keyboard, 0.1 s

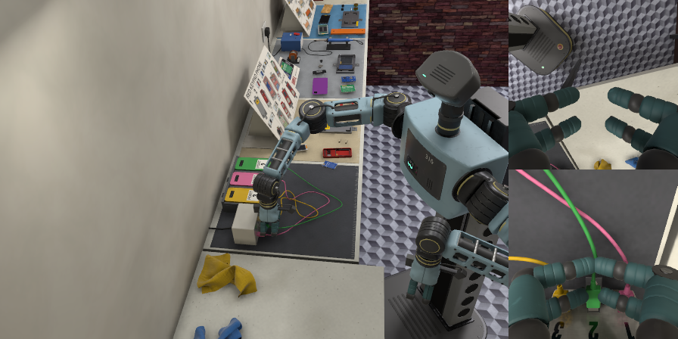R -78 1300 1135, 0 100 1, -18 1 -98, 0, tips 19 -3 108, 19 6 108, -19 12 107, -19 -13 107. L 316 1120 734, -1 100 0, -44 0 -90, 26, tips 19 21 109, 19 -21 109, -19 -21 109, -19 21 109. Base. Camera 1321, -7 66 75, 99 11 0

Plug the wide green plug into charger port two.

R> a2 w1 L> x1
